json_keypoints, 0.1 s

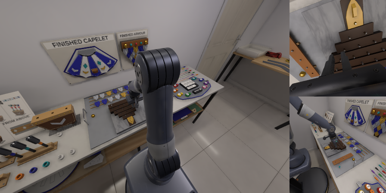R 467 -45 86, 18 0 -98, 1 100 0, 21. Base. Camera 11 115 675, 61 -33 -72, -48 -88 0
{"arm": {"points": [445.9, -45.2, 204.2, 467.0, -65.3, 86.0, 467.4, -24.8, 86.1]}, "base": [0.0, 0.0, 0.000]}

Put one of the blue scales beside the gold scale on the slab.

{"arm": {"points": [489.8, -75.6, 210.0, 507.1, -96.1, 91.3, 507.5, -55.5, 91.3]}, "base": [-0.2, -0.1, 0.000]}
